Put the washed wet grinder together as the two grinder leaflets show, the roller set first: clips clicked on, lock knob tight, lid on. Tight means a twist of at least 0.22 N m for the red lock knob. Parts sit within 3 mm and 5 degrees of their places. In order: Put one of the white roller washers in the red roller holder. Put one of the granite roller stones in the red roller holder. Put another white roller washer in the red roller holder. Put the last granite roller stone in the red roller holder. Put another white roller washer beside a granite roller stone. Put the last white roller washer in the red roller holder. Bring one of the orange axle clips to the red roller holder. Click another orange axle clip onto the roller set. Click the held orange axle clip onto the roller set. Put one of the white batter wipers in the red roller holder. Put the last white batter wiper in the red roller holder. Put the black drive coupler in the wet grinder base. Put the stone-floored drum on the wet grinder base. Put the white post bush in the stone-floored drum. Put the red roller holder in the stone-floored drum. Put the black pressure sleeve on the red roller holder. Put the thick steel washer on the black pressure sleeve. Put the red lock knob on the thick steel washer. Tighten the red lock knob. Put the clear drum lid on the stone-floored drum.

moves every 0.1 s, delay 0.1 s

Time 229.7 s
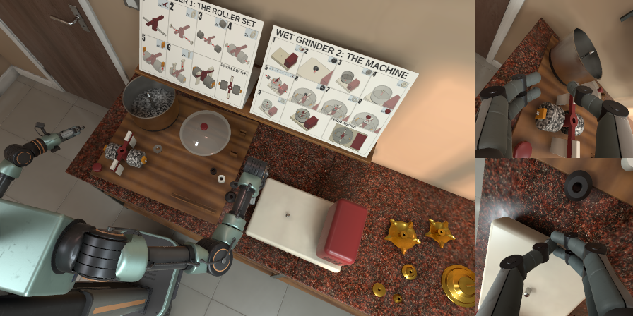C567 R513799331496598483491517598000t500496645i512504646m488505646e481738269 L335778400552548571576436488035t500527645i512474647m488474646e275756285

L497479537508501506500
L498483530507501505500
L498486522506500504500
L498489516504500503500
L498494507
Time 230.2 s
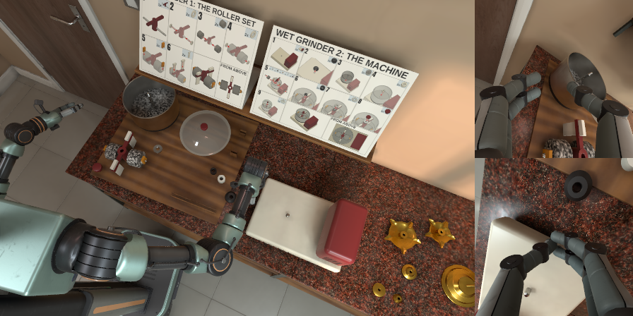C567 R513799332496598483491517598000t500496645i512504646m488505646e481737269 L334768419549543576582447478035t500527645i512474647m488474646e279758301

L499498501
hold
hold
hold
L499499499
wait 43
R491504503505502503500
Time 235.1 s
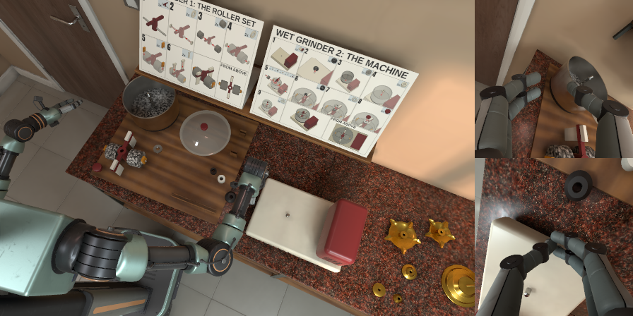C567 R513799331496598483491517598000t500496645i512504646m488505646e481737269 L334766421548543576582448477035t500527645i512474647m488474646e280758303

R482509506510505507500t500496500i500503500m500504500
R476511508512506509500t500481502i500518502m500518502
R474512509513507509500t500469501i500526501m500526501
R477511507512506508500t500471500i500528500m500529500
R483507505509504506500t500481499i500521499
